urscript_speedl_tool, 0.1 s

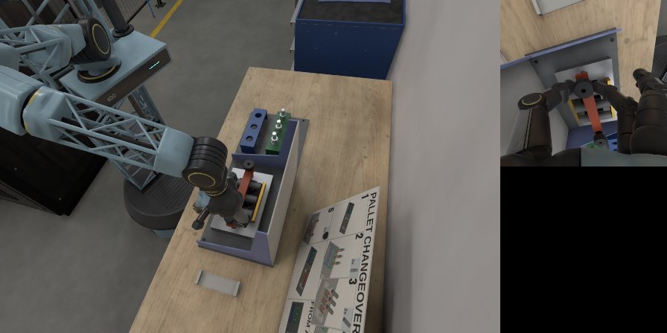R -141 739 324, 0 100 0, -82 0 57, 28, tips 0 -27 175, 30 95 176, 0 25 177, -30 94 176. Camera 849, -9 83 55, 99 11 0

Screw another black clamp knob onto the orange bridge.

speedl(in_tool([0.000, 0.000, 0.000, -0.05, -0.06, 1.69]), a=5)
rq_move(232)
set_thumb([0.000, 0.000, 0.000])
set_index([0.000, 0.000, 0.000])
set_middle([0.000, 0.000, 0.000])
set_ring([0.000, 0.000, 0.000])
